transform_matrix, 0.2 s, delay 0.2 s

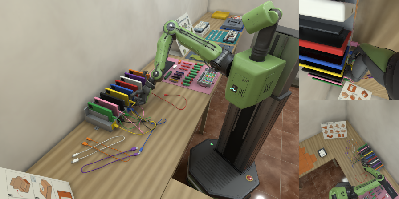R 551 -365 88, 100 5 -2, -2 7 -100, 2, tips 18 33 107, 20 55 109, 7 45 63, -10 43 56. Base. Camera 895 421 789, -40 -66 -63, -84 54 -2
matrix: 0.045 -0.022 0.999 0.551 -0.997 0.066 0.047 -0.365 -0.067 -0.998 -0.019 0.088; gripper: 0.002; thumb: 0.018 0.033 0.107; index: 0.020 0.055 0.109; middle: 0.007 0.045 0.063; ring: -0.010 0.043 0.056
base: 0.000 0.000 0.000

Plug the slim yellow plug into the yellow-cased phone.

matrix: 0.045 -0.030 0.999 0.552 -0.997 0.064 0.047 -0.367 -0.066 -0.997 -0.027 0.088; gripper: 0.001; thumb: 0.020 0.048 0.098; index: 0.022 0.041 0.099
